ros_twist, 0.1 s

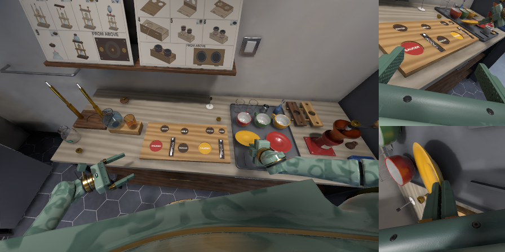R 356 -377 72, 68 -13 -73, -71 14 -69, 2. L 344 215 120, 41 -89 -19, -89 -43 12, 110. Base. Camera 89 -13 722, 56 -10 -82, -17 -98 0

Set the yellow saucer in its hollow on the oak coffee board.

right_twist: {linear: {x: -0.003, y: 0.286, z: 0.078}, angular: {x: -0.01, y: -0.07, z: 0.77}}
right_gripper: {position: 0.000}
left_twist: {linear: {x: 0.000, y: 0.000, z: 0.000}, angular: {x: 0.00, y: 0.00, z: 0.00}}
left_gripper: {position: 0.110}
cmd_vel: {linear: {x: 0.000, y: 0.000}, angular: {z: 0.00}}
